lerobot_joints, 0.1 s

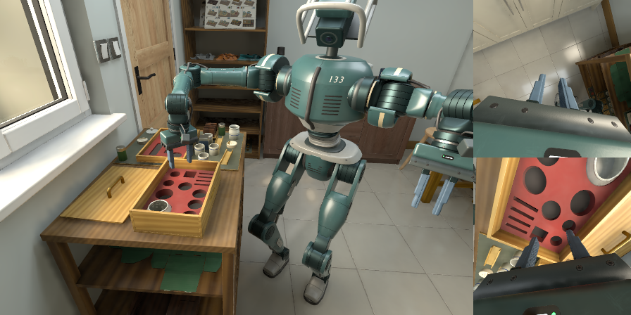R joints 92 56 -95 98 -92 90 -32, 472 -301 127, -1 -8 -100, 97 -25 1, 55. L joints 113 89 -97 126 -92 87 -144, 387 378 232, 34 0 -94, -1 -100 -1, 26. Torso joints 336. Base. Camera 970 324 578, -69 -53 -49, -61 79 1
{"right_j1.pos": 91.6, "right_j2.pos": 55.7, "right_j3.pos": -95.1, "right_j4.pos": 98.5, "right_j5.pos": -92.5, "right_j6.pos": 89.6, "right_j7.pos": -32.4, "right_grip.pos": 50, "left_j1.pos": 112.9, "left_j2.pos": 89.4, "left_j3.pos": -97.0, "left_j4.pos": 125.8, "left_j5.pos": -92.5, "left_j6.pos": 86.8, "left_j7.pos": -144.1, "left_grip.pos": 24, "t1.pos": 336.2, "forward.pos": 0.0, "left.pos": 0.0, "turn_left.pos": 0.0}

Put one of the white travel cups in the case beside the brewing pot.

{"right_j1.pos": 90.8, "right_j2.pos": 65.7, "right_j3.pos": -95.4, "right_j4.pos": 109.2, "right_j5.pos": -92.3, "right_j6.pos": 88.3, "right_j7.pos": -22.4, "right_grip.pos": 52, "left_j1.pos": 112.5, "left_j2.pos": 89.7, "left_j3.pos": -97.5, "left_j4.pos": 126.1, "left_j5.pos": -93.1, "left_j6.pos": 86.1, "left_j7.pos": -144.0, "left_grip.pos": 24, "t1.pos": 340.9, "forward.pos": -0.2, "left.pos": -0.1, "turn_left.pos": 0.0}
